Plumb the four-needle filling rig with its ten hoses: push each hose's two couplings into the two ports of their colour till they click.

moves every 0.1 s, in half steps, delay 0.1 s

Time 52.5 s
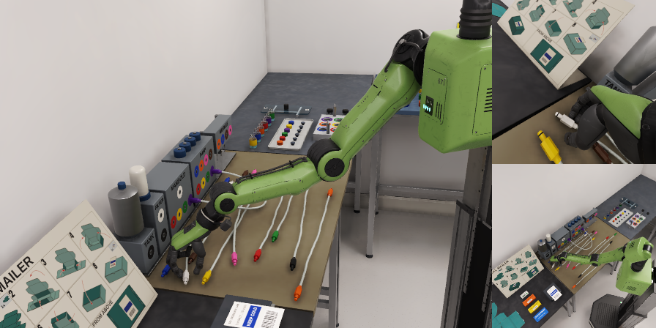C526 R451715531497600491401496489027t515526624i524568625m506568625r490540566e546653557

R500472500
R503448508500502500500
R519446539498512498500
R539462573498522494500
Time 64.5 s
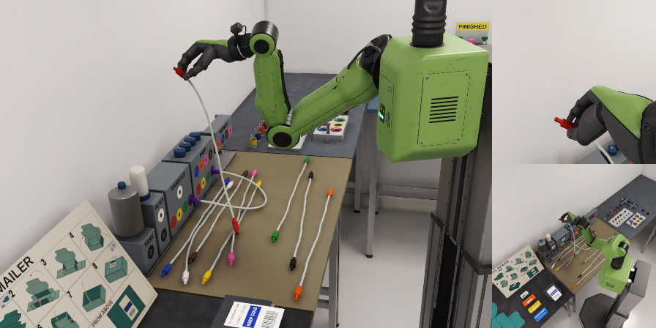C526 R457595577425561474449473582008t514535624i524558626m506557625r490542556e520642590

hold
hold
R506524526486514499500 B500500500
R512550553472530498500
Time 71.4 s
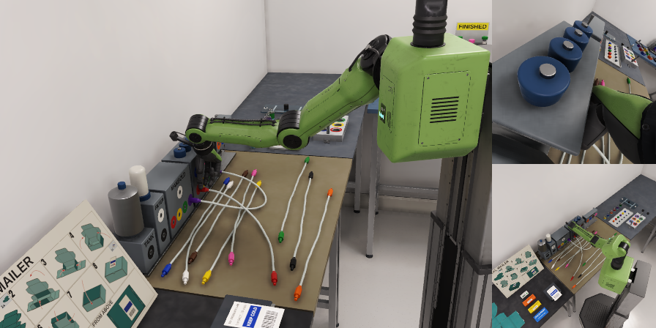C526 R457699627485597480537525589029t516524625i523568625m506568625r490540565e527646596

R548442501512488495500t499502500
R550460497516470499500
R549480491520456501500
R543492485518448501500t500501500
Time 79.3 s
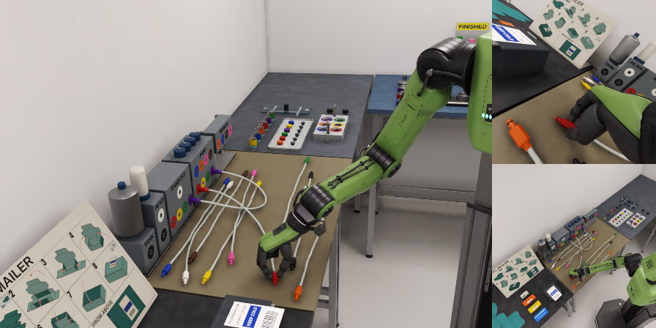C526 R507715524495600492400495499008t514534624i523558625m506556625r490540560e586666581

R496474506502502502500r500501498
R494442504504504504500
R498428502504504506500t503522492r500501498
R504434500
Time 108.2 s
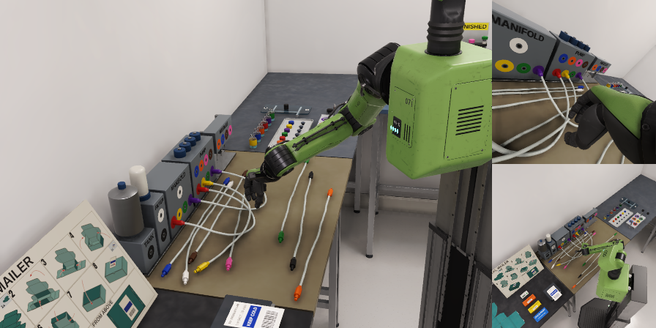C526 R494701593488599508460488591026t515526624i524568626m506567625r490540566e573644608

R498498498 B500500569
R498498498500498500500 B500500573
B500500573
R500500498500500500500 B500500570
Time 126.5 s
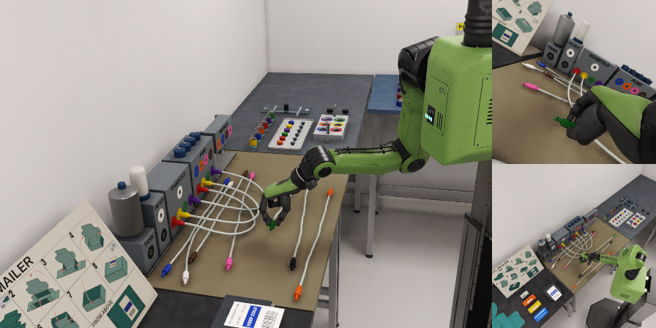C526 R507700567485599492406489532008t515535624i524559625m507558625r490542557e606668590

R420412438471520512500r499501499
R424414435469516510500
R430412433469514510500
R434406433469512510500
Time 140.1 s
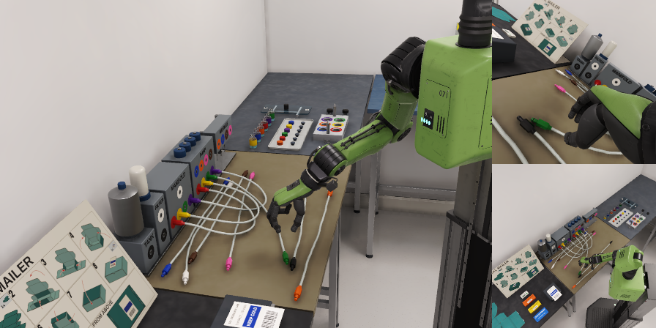C526 R518701554491599494400491500026t515526625i524567625m507567625r490540566e600651610

hold
R498500500
hold
hold
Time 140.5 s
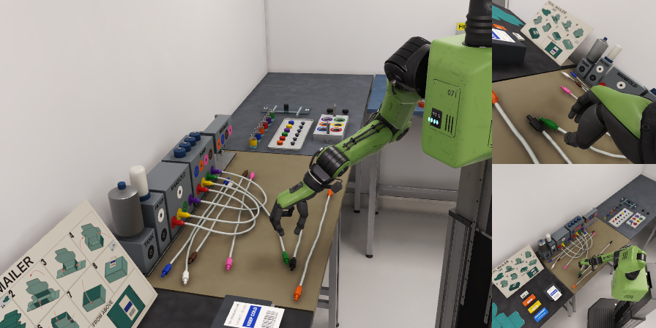C526 R519701552491599494400491497026t515526625i524567625m507567625r490540566e599651610

hold
R500500500
hold
hold
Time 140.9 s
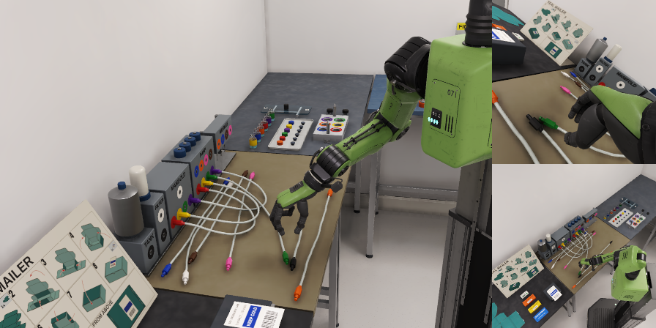C526 R519701553491599494400491497026t515526625i524567625m507567625r490540566e599651611

hold
hold
R491516489t500502500i500499500m500499500
R482534477500502498500t500507498i500496499m500497499r500500499
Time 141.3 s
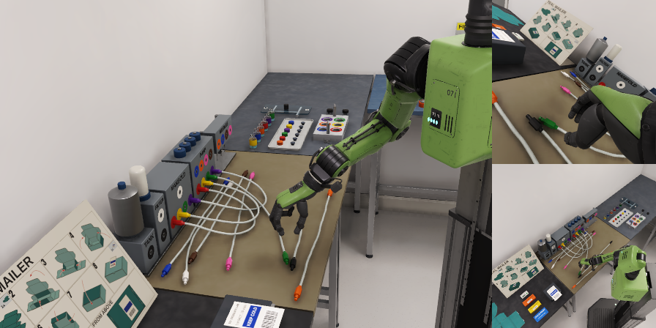C526 R519701553491599494400491497026t515526625i524567625m507567625r490540566e599651611

R480542469500502496500t500503500i500497500m500497500r500500501
R484540467500500496500t500506499i500497499m500497499r500500499
R490536477498498498500t500499501i500500501m500499501r500500501
R495530490t500504499i500497499m500497499r500500499
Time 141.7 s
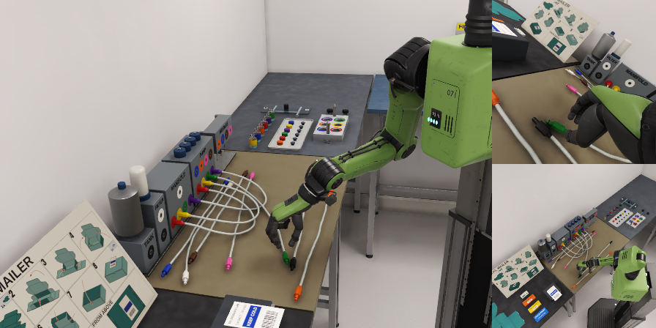C526 R515709547493600494400493497018t515531624i524564625m507564625r490540566e601662597

R490520497t500498500i500500501m500500501r500500501
R484508497i500501500m500501500
R490506497t500497501
R500510500
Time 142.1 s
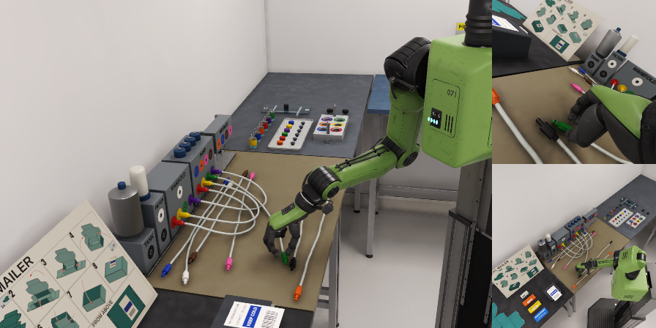C526 R513713545493600493400493497018t515531624i524563626m507563625r490540566e601664593

R504514502
R502514502
R500506502500500500500
R500506502t500505500i500495500m500495500
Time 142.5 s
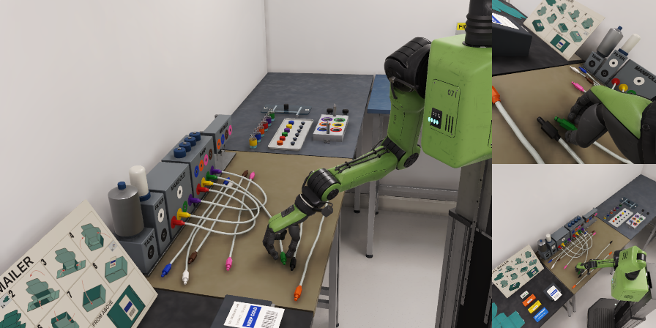C526 R513715545494600492400493496020t515529624i524564625m507564625r490540566e602665592

hold
Rt501505500i500495500m500495500
Rt501505500i500495500m500495500
Rt501501500i499500500m500495500
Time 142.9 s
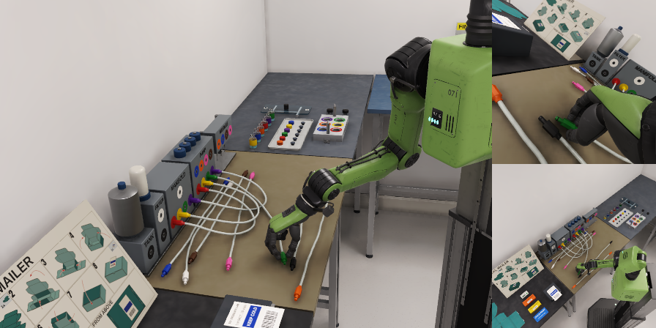C526 R514715545494600493400494496013t514532625i524560626m507559625r490540566e602665592

R496508504t502506498i499498499m500498499r500500499
Rt502514495i499494497m499496497r500500497
Rt503522492i499490496m499493495
Rm499492496r500500497
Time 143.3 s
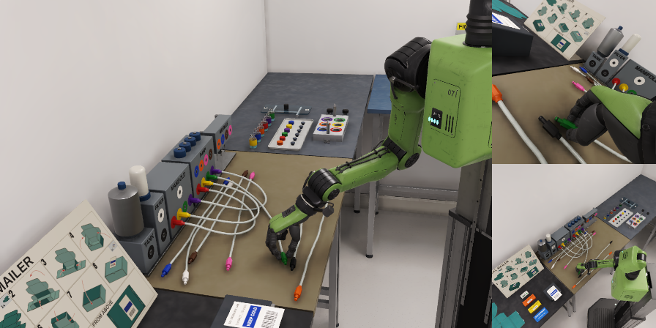C526 R514715545494600493400494496010t514533624i524559625m506558625r490540565e602665592

Rt503520493r500500497
Rr500500497
Rr500500497
Rr500501497
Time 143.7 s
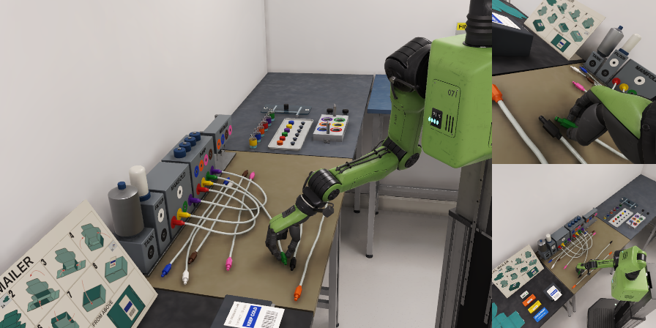C526 R514715545494600492400494496008t514535624i524558625m506558625r490540561e602665592

R489490509500506498500
R479462521500516498500r500501497
R464448532500530496500
R457460545499546492500
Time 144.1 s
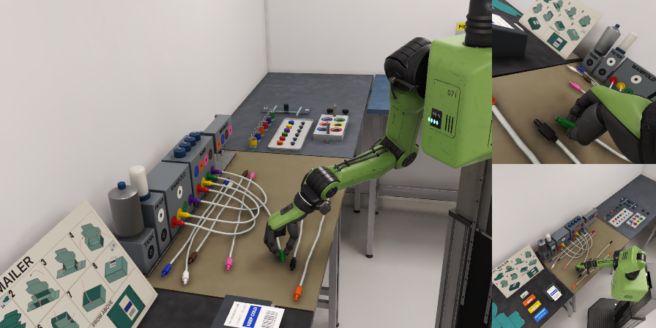C526 R512712546494600493400494502008t514535624i524559625m506558625r490541558e599664594

R452478555499554490500m500491496r500501499
R450490561499556492500
R450494563498558496500
R452494563498558498500
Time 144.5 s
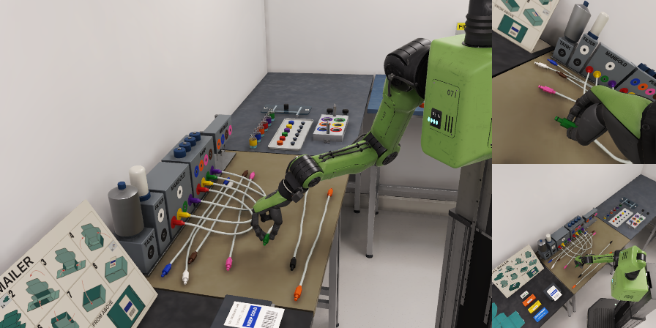C526 R503706557498600493407501537008t514535624i524559625m507558625r490542556e587663596

R456492563498556498500
R458490563500556500500
R460488563500558502500
R464486564500558504500
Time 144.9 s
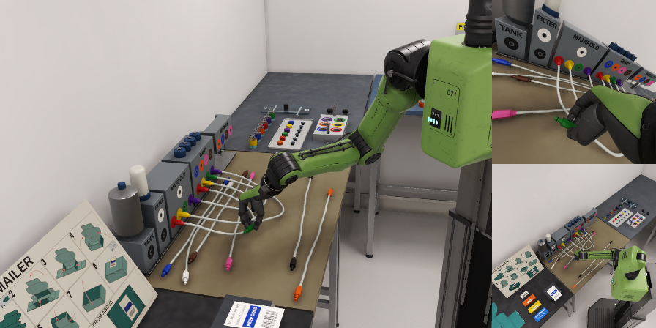C526 R493705570496600493431503572008t514535624i524559625m507558625r490543556e576661595

R468480564502556506500
R472476564501556508500
R476474562503556508500
R480472561503556508500
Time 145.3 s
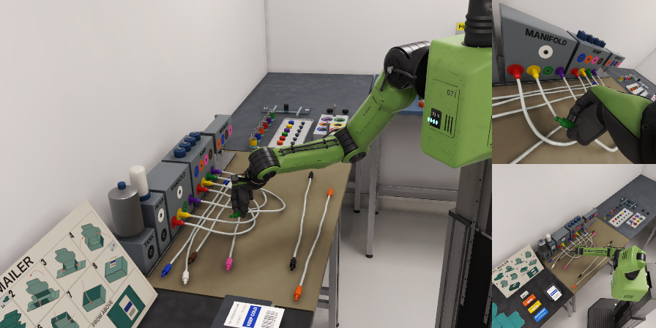C526 R485702583489599496467500594008t514535624i524559625m507558625r490543556e566658595

R482470559505556510500
R486466557505556510500
R491468549505550510500
R495476538505538508500
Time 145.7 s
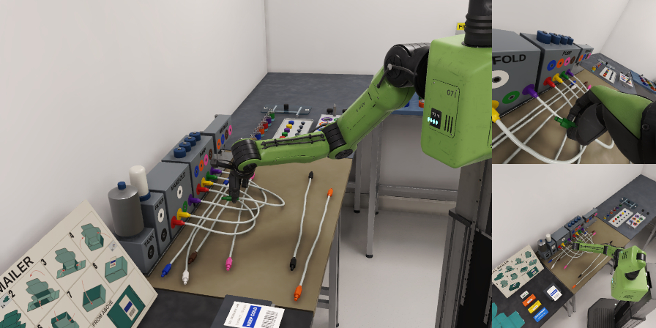C526 R481695596482598505508497600008t514535624i524559625m507558625r490543556e557655594

R500484524504522504500
R501492510502510500500
hold
hold
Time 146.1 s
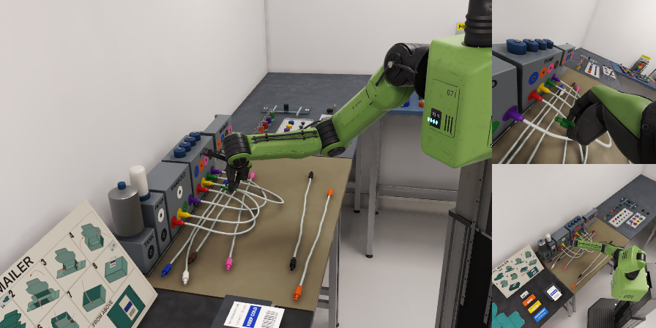C526 R480692602480597511528495596008t514535624i524559625m507558625r490543556e553652594

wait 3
R502498500
hold
hold
R500500500
hold
B501500500
R500500500 B509500503
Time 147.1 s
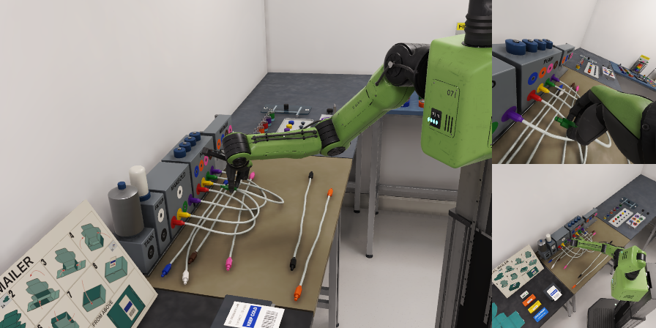C526 R480692602480597511528495596008t514535624i524559625m507558625r490543556e553652594

B523500507
B533500510
B531500508
B519500505
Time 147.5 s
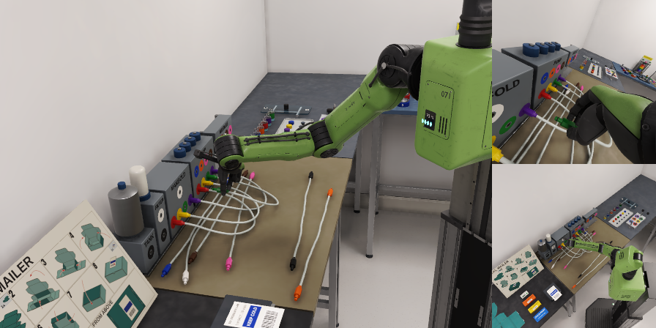C526 R472691596480597510526495597008t514535624i524559625m507558625r490543556e544652589

hold
hold
hold
hold
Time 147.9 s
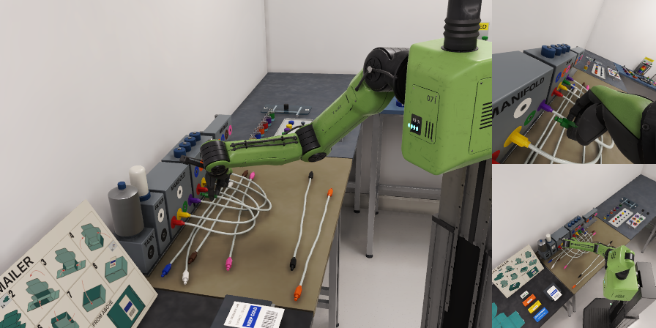C526 R467692592480597510525495597008t514535624i524559625m507558625r490543556e539652586

hold
hold
hold
R504498502500500502500
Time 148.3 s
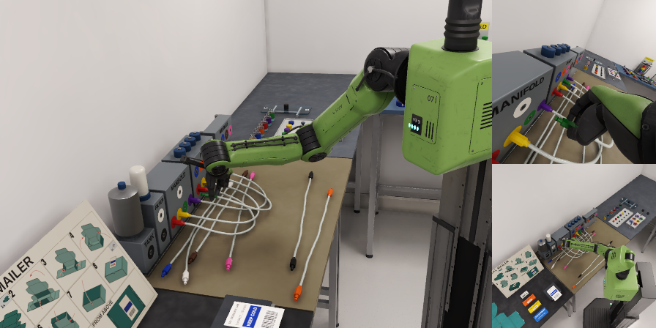C526 R466692592480597510525495597008t514535624i524559625m507558625r490543556e540652586

hold
R498500498
R494506502498502498500
R477524510494508494500
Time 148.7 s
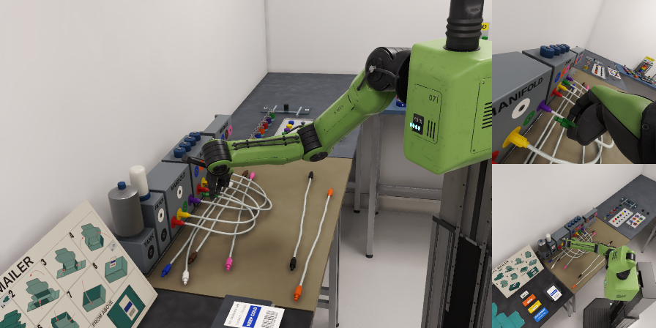C526 R466692592479597510525495597008t514535624i524559625m507558625r490543556e540652586

R463540516489514489500
R455552515485516487500
R455552511483514489500
R459534509486508493500
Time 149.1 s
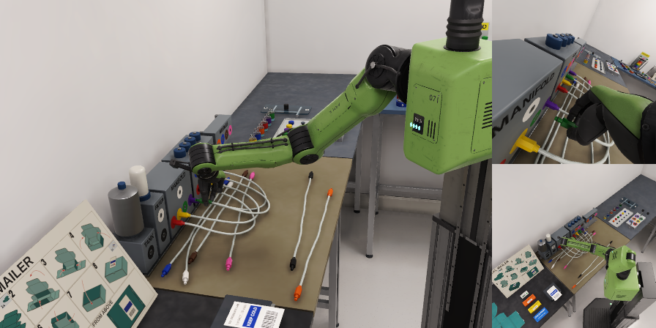C526 R460699594487599505533500594008t514535624i524559625m507558625r490543556e531651579

R465514510490502497500
R473502508492500501500
R480500507
R490500503498500502500
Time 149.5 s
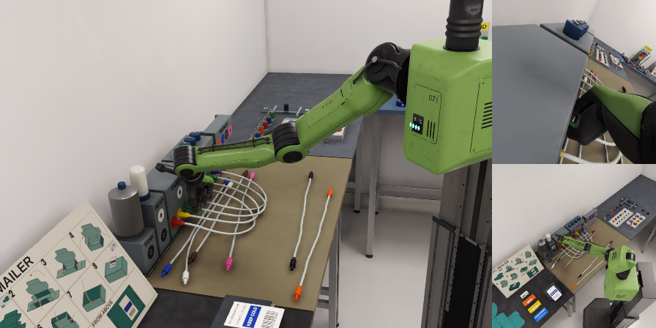C526 R452704596490599496536507593008t514535624i524559625m507558625r490543556e522645573

hold
R498498500
hold
R496498500
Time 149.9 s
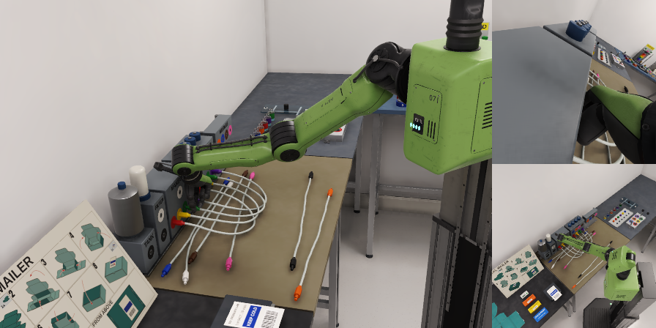C526 R451704596490599495536508593008t514535624i524559625m507558625r490543556e521644572

R488496501498500502500
R484494501498500504500
R486494501
hold
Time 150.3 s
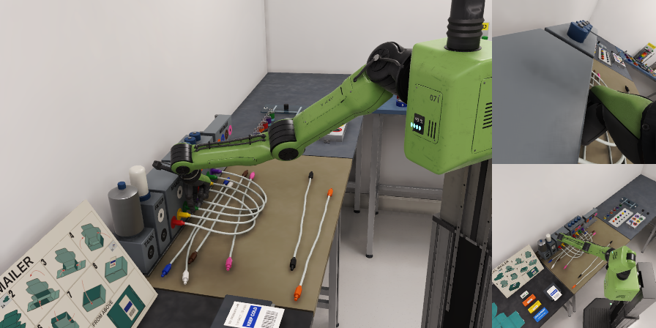C526 R450704597488599494536510593008t514535624i524559625m507558625r490543556e519643572

hold
R484496499498498504500
R474496500497498508500t505532485i496483493m498484492r500500501
R466494500495498510500t509546471i495475488m498477486
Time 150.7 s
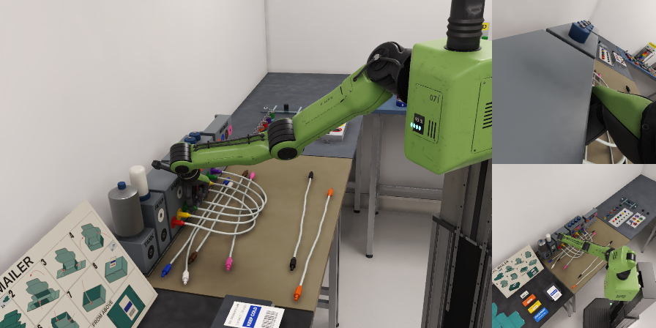C526 R449704597488599493536511593008t513536623i524559625m506558625r490543556e519643571

R462494499495498510500t511547468i495473486m499475484
R464494498497498510500i496472486
Rt511546469m500474484r500500499
Ri495470486m499473484
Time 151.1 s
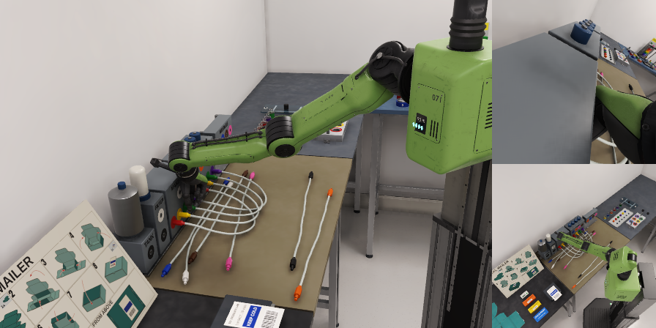C526 R447704597486599491537513592006t512539622i523560626m505559625r490543557e517640570

Rt511546468i495470485m499472483
R474496498500496506500t511546470m500472484
R486498501500496500500t509535481i496478490m500480489r500500502
R500500504502498494500t505510496i499494496m501495496r500498506
R504500504t504490501i502505499m502506499r500498508
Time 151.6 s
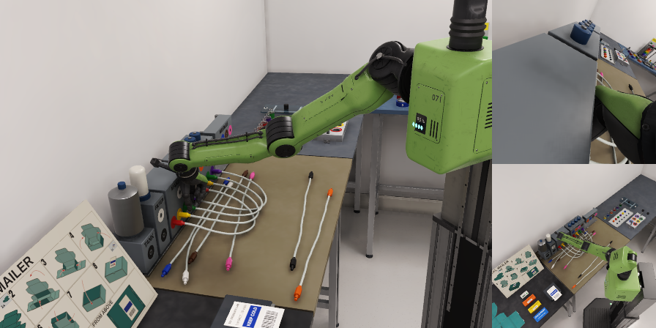C526 R447704597486599492536513592007t511539623i521561626m504559626r490543556e517641570

Rt504488502i504507500m502508500
Rt503487502i503507501m502508501r500500505
R502496502500500500500t501494501i502503501r500500503
R504480502502500498500t500499500i501500500m500501500
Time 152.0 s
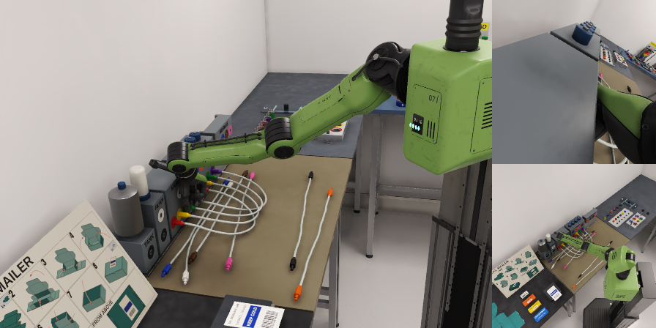C526 R447704597488599492536511593025t515527624i523567625m506567625r490541565e517641571

R510458503506500496500
R524440502510500495500
R538432507514496495500
R536438525522480499500
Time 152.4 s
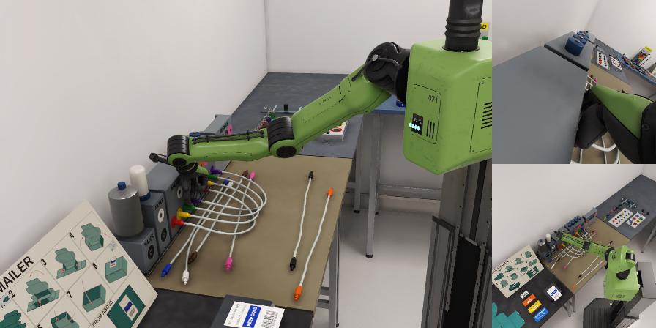C526 R450696598491599497537506593027t515526624i524567625m506568625r490541566e520642574

R529450542526464504500
R519458545526456504500
R510462537526452502500
R507464520524452500500
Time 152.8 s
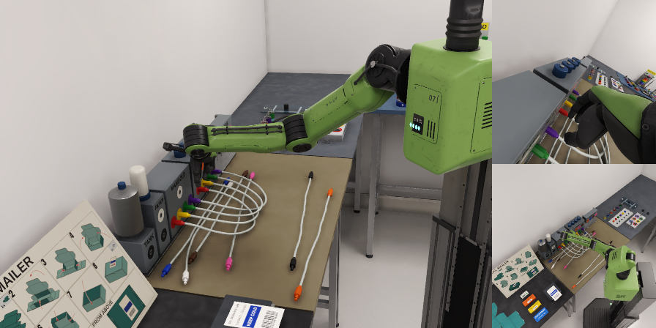C526 R456684606488599512516490598027t515526624i524567625m506568625r490541566e531644588

R508466507524452498500
R509468493522452496500
R511472483522450496500
R514476473520450493500
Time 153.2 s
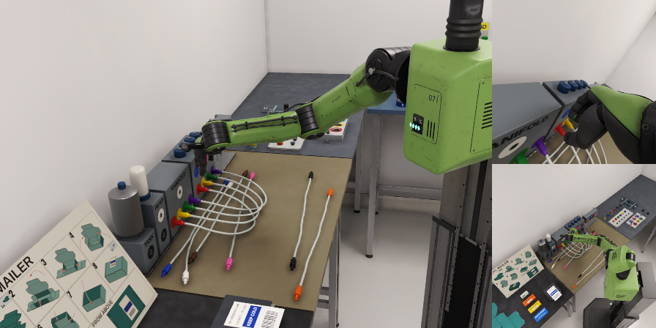C526 R458677608483596524480473594027t515526624i524567625m506568625r490541566e541641600

R516480465521452491500
R519484457519452489500
R521490453517454489500
R519494459513462489500
